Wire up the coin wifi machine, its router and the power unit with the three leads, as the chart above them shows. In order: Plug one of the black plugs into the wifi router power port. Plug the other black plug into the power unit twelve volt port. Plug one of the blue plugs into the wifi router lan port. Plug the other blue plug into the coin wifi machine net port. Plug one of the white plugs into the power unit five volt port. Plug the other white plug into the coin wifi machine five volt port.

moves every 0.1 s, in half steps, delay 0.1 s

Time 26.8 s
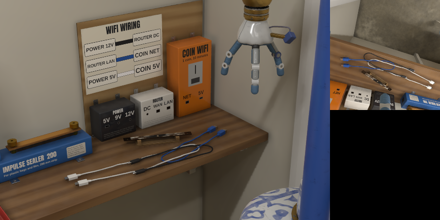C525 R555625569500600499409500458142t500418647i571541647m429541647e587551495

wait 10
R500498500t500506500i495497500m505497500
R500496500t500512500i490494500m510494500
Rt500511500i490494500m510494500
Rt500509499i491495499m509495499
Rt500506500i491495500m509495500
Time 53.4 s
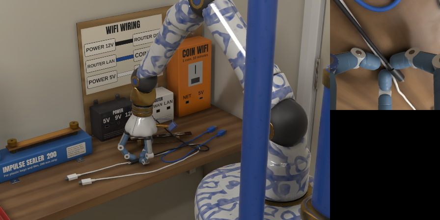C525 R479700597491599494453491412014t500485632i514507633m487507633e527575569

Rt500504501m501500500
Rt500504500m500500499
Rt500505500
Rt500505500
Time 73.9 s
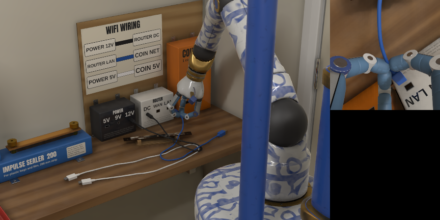C525 R510691651469595507417469547001t500498632i510508632m491505631e543580583

R493500511
R495504510
R495504508
R493504509500500500500i490492492m507497495
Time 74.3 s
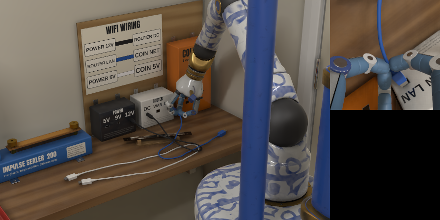C525 R509690653466594507417467545001t500498632i510508632m491505631e544582585

R493504511t500508494i488492491m509496494
Rt500510493i487491490m510496493
Ri486491489
R495498508t500511492m510496492
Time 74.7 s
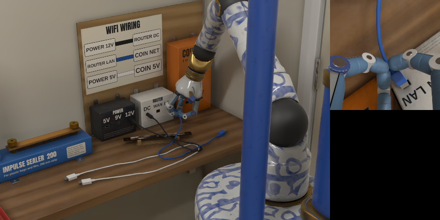C525 R509691653466594506417467545001t500497632i511507633m491503631e544583586

hold
hold
R500498500
R504498494
R508502488
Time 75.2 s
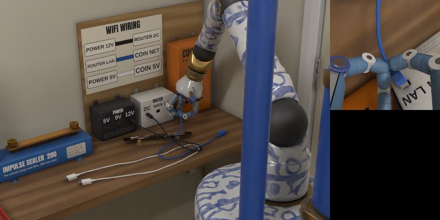C525 R509691653466594507417466545001t500497632i510507633m491504631e544583586

R511504483
R510502486t500507495i490493493m507497495
R507502491
R505502496
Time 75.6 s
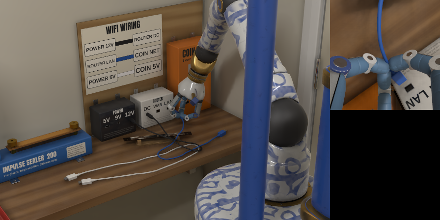C525 R510692651466594507417467545001t500498632i510508633m491504631e545581585

hold
hold
hold
R493490505493498505500
R489484511488494509500
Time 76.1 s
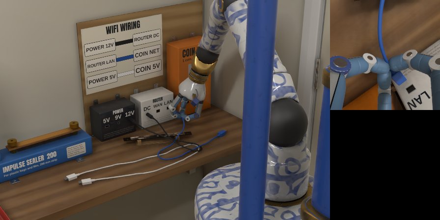C525 R511692650466594507417467545001t500498632i510508633m491504631e546581585

R489488515
R492498512497498503500
R493504509
R495506508
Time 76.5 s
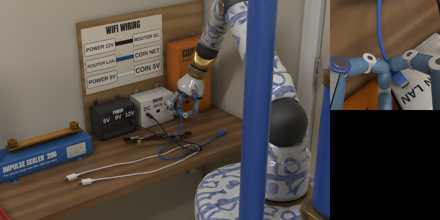C525 R509690652462593501417466545001t500498632i510508633m491504631e546584587

R495506508
R495504508
Rt500508495i489492492
Rt500509494i488492491m509496494
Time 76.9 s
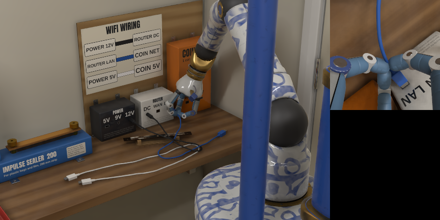C525 R508691654462592500417466545001t500498632i510507633m491504631e546586589

Rt500510493i487491490m510495493
Rt500510492i486490489m511495492
R499500503501500502500
R497500503509500507500
R497498503520500514500
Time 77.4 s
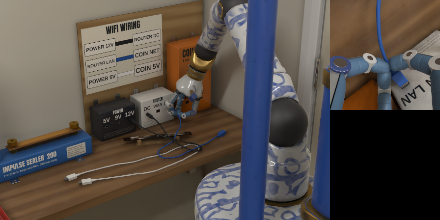C525 R508691654461592501418465545000t500498632i510507633m491504631e546586589

R497496503525500516500
R496496506526500518500
R496498506524500519500
R496496506524500519500
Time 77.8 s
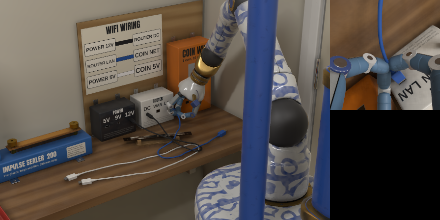C525 R507691655452586515422450538000t500498632i510507633m491504631e554582588

R494496507525500516500e567504509
R491498510523500515500
R490498512517500511500
R490498514t500509494i488492491m509497494
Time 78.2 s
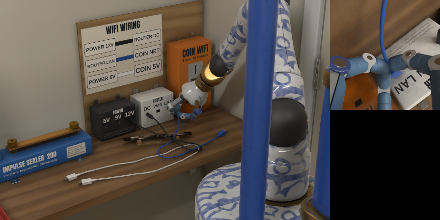C525 R506690656442576529429436529000t500498632i510507633m491503631e568582589

R488498513t500510494
R485500516i487492490m510496493
R484502521t500511493i487492489m510496492
R483502523
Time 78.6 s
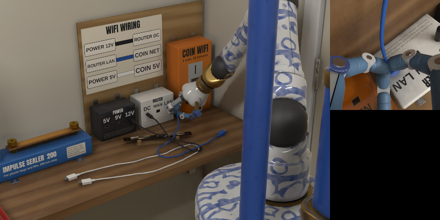C525 R506690657440574531431433526000t500497632i510506632m491502631e572584590

R499502503500500500500
hold
hold
Ri487492490m510496493
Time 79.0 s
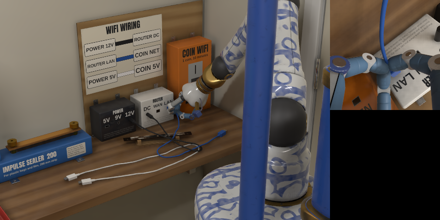C525 R506690656440574531431433527000t500497631i510507632m491503630e573584589

Rt500508496i491494494m507498496
Rt500505498i494496496m503500498
R495500504i495496497m502501499
R497500499
R502500495t500505498
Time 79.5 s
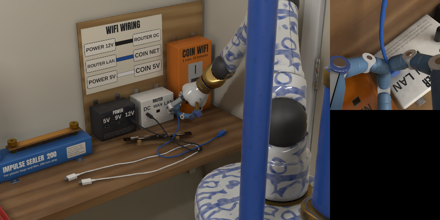C525 R506690656440574531431433526000t500497632i510507633m491503631e573584589

hold
hold
hold
R499500498t500502498i496496496m502499499
Rt500494499i500498497m499501500
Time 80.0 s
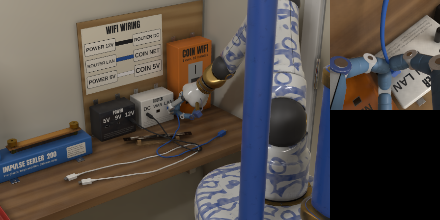C525 R506690656440574531431433527001t500498633i510508634m490505631e574584589

Rt500485501i504501499m495504501
R501498497t500486500i505502500m494504502
R507494495t500487500i506501500m494505502
R509490495t500495499
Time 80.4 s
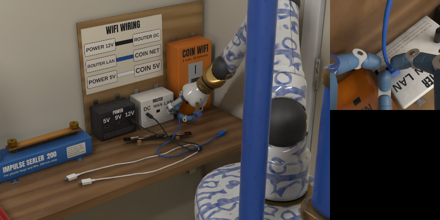C525 R506690656440574531431433527016t500485633i514509633m486507632e574583589

R512486493i502500500
R516482492m500500499
R518480491i499500500m501499500
R516480492
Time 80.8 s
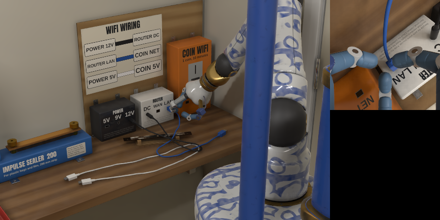C525 R509686654440574531431433526022t500481632i517509633m483510632e575581587

R509488495
hold
hold
R512488491t500497500i503501500m497502500
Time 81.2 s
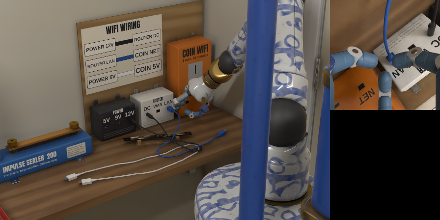C525 R511684653440574531431433526021t500481632i516509632m484509633e576578585

R526474479499502496500t500496500i504502500m496502500
R542460465494506485500
R549452456489512470500
R556446449483518460500
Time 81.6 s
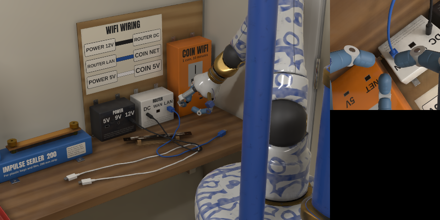C525 R517679648446579531427438530028t500477632i519511632m481511633e574572579

R560448449480522452500
R572468460476524447500
R577494473474526448500
R571526484474524454500
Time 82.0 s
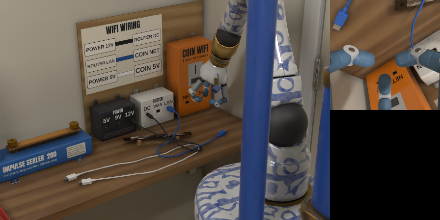C525 R532671638479595523418471549029t500477632i520511632m480511633e555560562

R554546490477518462500
R535546495483512472500
R520534497491508482500
R512516498496504491500
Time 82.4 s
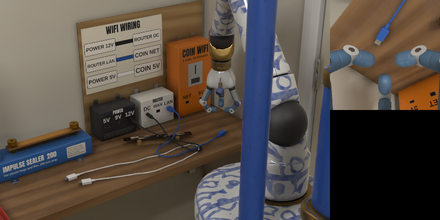C525 R542679636504599510421497561029t500477632i520511632m480511633e545565566

hold
hold
hold
R494514496
R489528493
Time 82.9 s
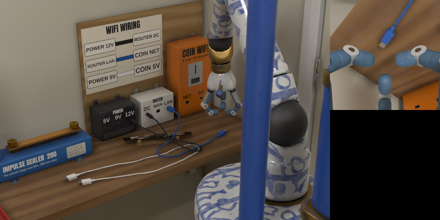C525 R543681635507599509421500562029t500477632i520511632m480511633e543566567

R483544489
R480554486498500501500
R483558489
R489554493
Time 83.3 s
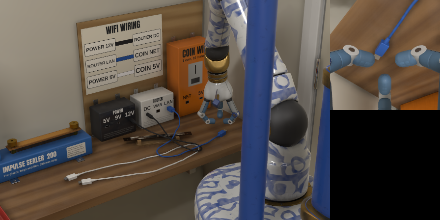C525 R540689633507599508421500562029t500477632i520511632m480511633e541569570

R497542497
R499528498
R500512500
R500502500
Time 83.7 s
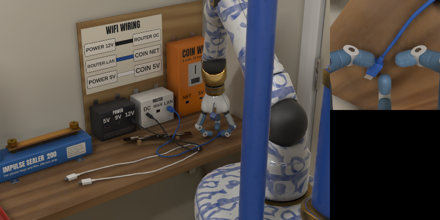C525 R539698633507599508421500562029t500477632i520511632m480511633e539574575

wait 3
R500500500
R500504500
R500508500502500499500
R500510500
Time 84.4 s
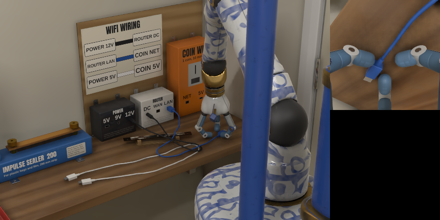C525 R539699632506599508421500562029t500477632i520511632m480511633e539574575

R500510500
R500510500
R500500500
Ri501501502
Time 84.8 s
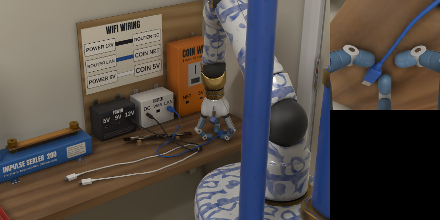C525 R539700633506599509421500562029t500477632i519511631m480511633e538575576

hold
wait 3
R502500499t500502500i499499501m502499500
R504502499t500505501i496498501m505498500
Rt500505500
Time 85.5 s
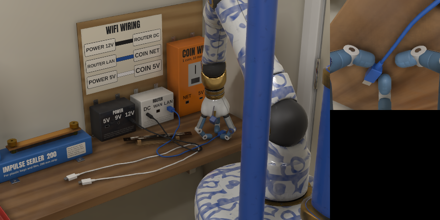C525 R539700632507599509421500562028t500478632i519511632m481511633e538575575

R502504499t500504500i496497500m505497499
Rt500504500i496497501m505497500
R501504502i496497501
Rt500504500i497498501m502499500
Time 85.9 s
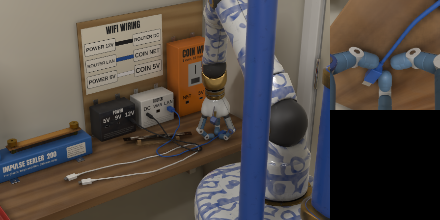C525 R539700632506599508421500562016t500483633i513508632m487508633e538575576

Rt500498500i496498501m499500500
Ri496498500m499500499
Ri496498501
Ri496498500
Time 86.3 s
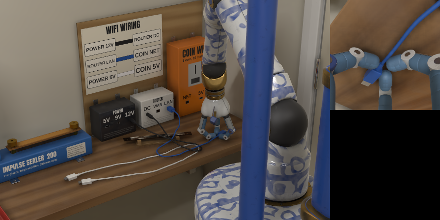C525 R539701632507599508421500562012t500483632i509505632m487508633e538575576

Ri497498501
Rt500501500
Rt500504498i497498497m505497497
Rt500508496i492495493m510494493
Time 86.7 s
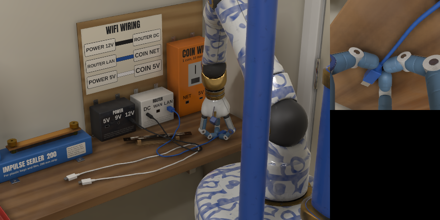C525 R539701632507599508421500562010t500483632i505503632m487508632e538575576

Rt500511494i489493490m514492490
Rt500508496i492495493m509494494
R500500500t500506497i494496495m506495496
R500490500
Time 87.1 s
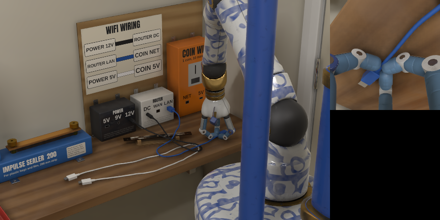C525 R539701632507599508421500562004t500486631i504503630m491506630e538575576

R500470500t500506497i493496495
R500452500499490498500m507495496
R499442503499472496500
R497442508497456493500
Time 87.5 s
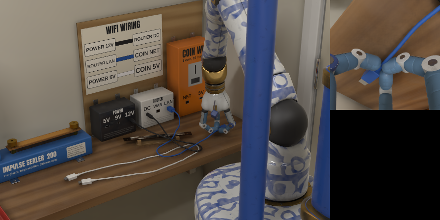C525 R539694632507599509418501558004t500486632i504503631m491506631e539572573

R495446515499446492500
R491452521501442491500t500508496i491494493m508494494
R489456528503440490500t500509495i490494492m509493493
R487468533502438489500t500510494i489493490m511492491
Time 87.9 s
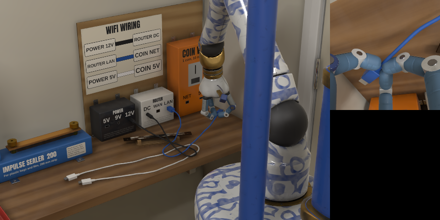C525 R538683636509599512403506523003t500486632i504503631m491506631e543567569

R483484541503438490500t500510494
R480502544503440492500
R480516544506440493500
R480526542508440493500t500510494
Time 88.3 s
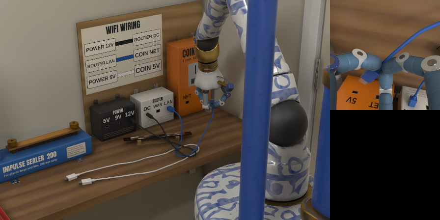C525 R534681645509598517403512479003t500486632i503502631m491506631e545568571

R480532542508438493500
R475536542507446495500i488493490
R472536545505458496500m510493492
R473530540506472498500
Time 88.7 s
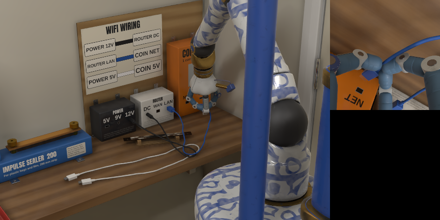C525 R530688654504597524420518443001t500487632i503503631m492505630e546574578

R478522532504484499500t500510494
R488512519
R495506508t500508495i490494492m509494494
Rt500507496i492494494m507495495
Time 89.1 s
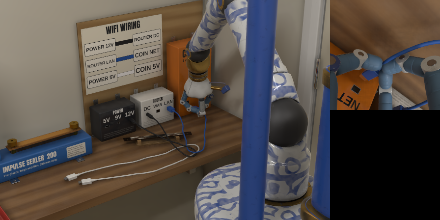C525 R526692660503597526427520435001t500487632i503503631m492505630e545580583

hold
hold
R497496503511494500500
R495492508519490499500
R492488512523486500500
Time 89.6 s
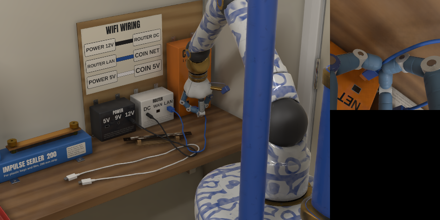C525 R526692660502596529427521435001t500487633i503503632m492505631e545579583

R492490514523488498500
R492496512515492499500
R490502508
R495504508
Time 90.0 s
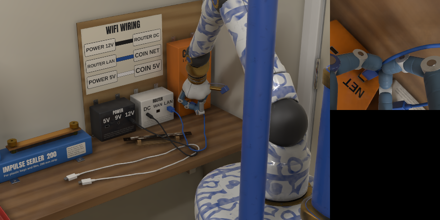C525 R524690663501591542433532433001t500487633i503503632m492505631e541577580

R494504507
R494504507
R494504507
R493502505t500509495i490493492m509494494
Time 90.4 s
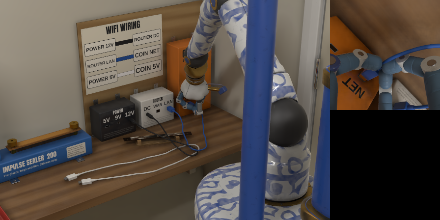C525 R523691664501591542433532433001t500487633i503503632m492505631e541579581

R495500504t500510494i489493491m510493493
Rt500511493i488492489m511493491
hold
R497500503503500501500
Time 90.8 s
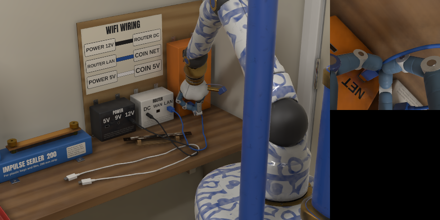C525 R522691665501591542433532433001t500487633i503503632m493505631e540579581

R496498506506500504500
R494496507508500505500
R494496507511500507500
R494496507512500508500
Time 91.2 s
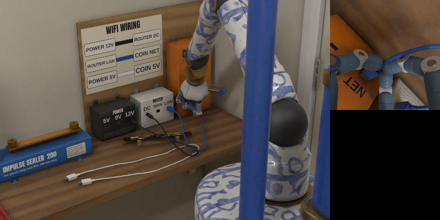C525 R522691665499589545432533434001t500488633i503503632m493505631e540578580

R495496508512498510500
R495496510512498508500
R493496511
R488496513503500503500
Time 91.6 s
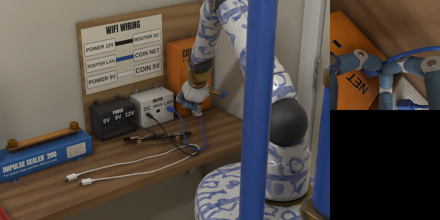C525 R522691666494585552431534437001t500488633i503503631m493506631e539578579

R487498516
R487500518
R487498516
R484498519i487492490
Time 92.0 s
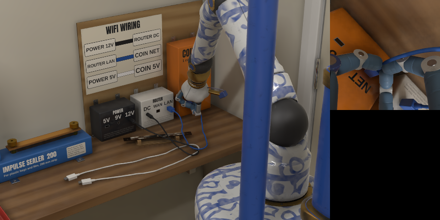C525 R521690667493584553430534437001t500488633i503503631m493506631e539578580

R483500522m510492492
R481500524
R497502503500500500500
R496502501
